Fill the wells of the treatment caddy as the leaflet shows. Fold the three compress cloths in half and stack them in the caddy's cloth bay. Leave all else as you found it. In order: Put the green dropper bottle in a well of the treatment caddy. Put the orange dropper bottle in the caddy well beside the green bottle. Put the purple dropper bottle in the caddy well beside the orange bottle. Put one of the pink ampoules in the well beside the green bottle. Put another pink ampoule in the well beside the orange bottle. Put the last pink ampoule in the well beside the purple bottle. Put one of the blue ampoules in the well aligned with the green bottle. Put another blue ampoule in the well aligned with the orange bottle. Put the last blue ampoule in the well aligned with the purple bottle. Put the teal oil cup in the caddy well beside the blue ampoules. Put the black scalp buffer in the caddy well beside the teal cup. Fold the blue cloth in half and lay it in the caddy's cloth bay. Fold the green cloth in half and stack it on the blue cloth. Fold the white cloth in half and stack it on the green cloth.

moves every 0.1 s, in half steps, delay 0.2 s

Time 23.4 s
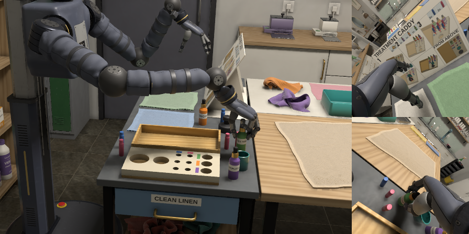C522 R560651595500600500600500500025t515526624i524565626m506566624r490541557l478541552e458605577 L524622746500600500401500511096t515512623i521394624m504394625r487393622l472396602e462639773

R472442479500502500500r500502499e478474467
R454460466500504500500e459478451
R439480454500506500500e447492445
R434494451501506502500e440498446
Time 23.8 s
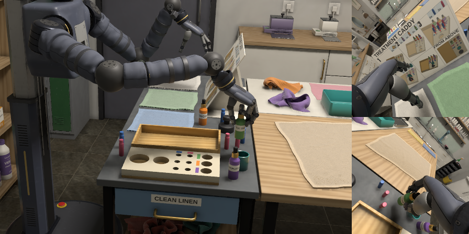C522 R555640591500600500600500499024t515526624i524565626m506566625r490543556l478542551e453600571 L524622746500600500401500511096t515512623i521394624m504394625r488393622l472396602e462639773

R434502451501506502500
R436500454500506500500
R440500456500506500500
R446504459501506502500
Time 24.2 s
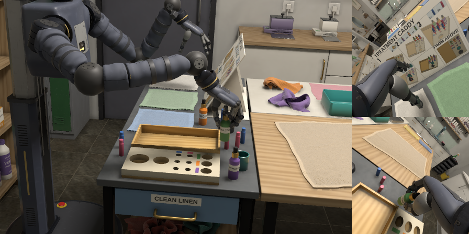C522 R541639581501600500600499494024t515526624i524565626m506566625r490543556l478542551e439600560 L524622746500600500401500511096t515512623i521394624m504394625r487393622l472396602e462639773

R458514467501506502500
R469526479
R484536490
R495536497
